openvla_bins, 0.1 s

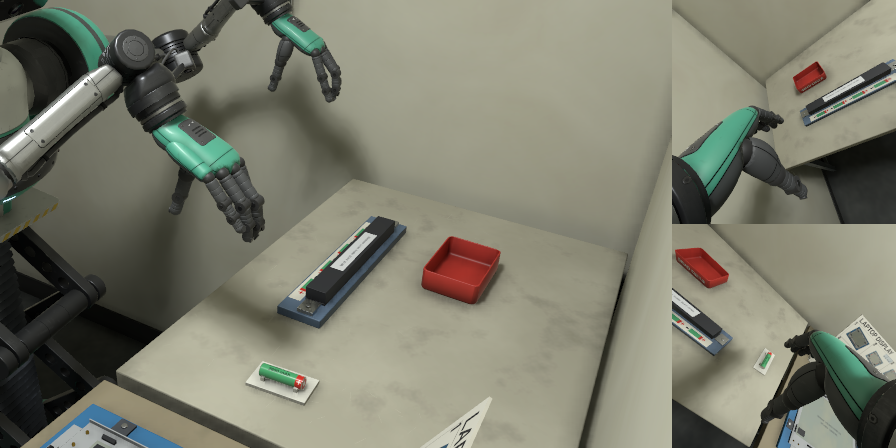R -157 -11 880, -6 87 48, 94 21 -27, 96, tips 15 -12 123, 21 106 124, 4 106 125, -13 107 122, -28 104 102. L -65 -253 1275, -6 87 48, -94 -21 27, 96, tips 15 12 123, 21 -106 124, 4 -106 125, -13 -107 122, -28 -104 102. Base. Camera 651, 6 -87 -48

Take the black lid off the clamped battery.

128 128 128 128 128 128 255 128 128 128 128 128 128 128 128 128 128 128 128 128 128 128 128 128 128 128 128 128 255 128 128 128 128 128 128 128 128 128 128 128 128 128 128 128 140 136 122
